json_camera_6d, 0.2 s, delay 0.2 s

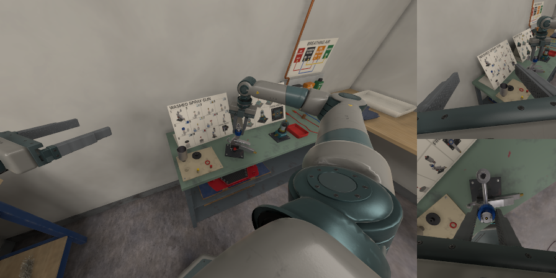R 171 -43 792, 0 73 68, 92 27 -29, 39. L -347 -33 402, 36 -40 84, 93 20 -30, 128. Camera 686, 0 -73 -68
{"right": {"position": [0.171, -0.043, 0.792], "rotation": [0.393, -0.624, 0.676, 0.920, 0.269, -0.287], "gripper": 0.039}, "left": {"position": [-0.347, -0.033, 0.402], "rotation": [0.051, -0.892, -0.449, 0.932, 0.204, -0.298], "gripper": 0.128}}

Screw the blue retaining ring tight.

{"right": {"position": [0.169, -0.043, 0.791], "rotation": [0.395, -0.623, 0.675, 0.919, 0.263, -0.295], "gripper": 0.052}, "left": {"position": [-0.347, -0.033, 0.402], "rotation": [0.051, -0.891, -0.451, 0.933, 0.204, -0.298], "gripper": 0.128}}
